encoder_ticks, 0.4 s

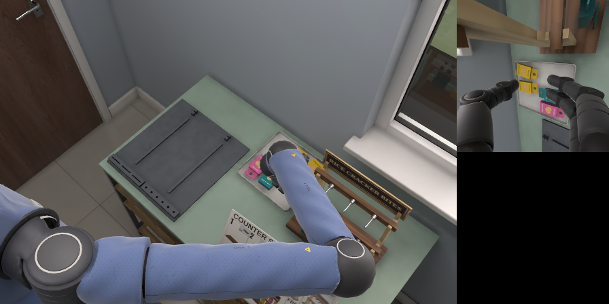R joints 80 60 -107 107 -49 -38 -35, 788 -433 194, 48 -13 -87, -82 27 -50, 52, tips 0 -38 177, 15 37 178, -15 37 178. Torso joints 906. Base. Camera 18 -694 1620, 43 31 -85, 52 -85 -4
2959,2733,831,3269,1496,1618,1649,52,0,-38,177,15,37,178,-15,37,178,906,0,0,2048

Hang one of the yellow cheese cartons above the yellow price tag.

2922,2719,853,3231,1540,1607,1834,53,0,-39,176,15,37,178,-15,36,178,906,0,0,2048
